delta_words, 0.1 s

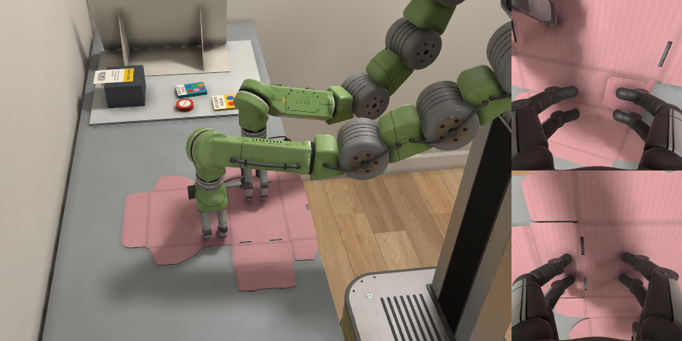R -4 971 1129, -1 100 0, 12 0 -99, 71, tips 18 -43 145, 18 43 145, -18 43 145, -18 -43 145. L -103 974 1004, -4 98 19, 22 19 -96, 48, tips 18 32 130, 18 -32 131, -18 -32 131, -18 32 131. Base. Camera 987, 0 63 77, 100 0 0

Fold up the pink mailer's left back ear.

R right 1 down 8 tipaway 0 open 1t500500500i500501501m500501499r500506500 L up 7 cw 3 close 1t501500500i500500500m500500500r500500500 B500500500
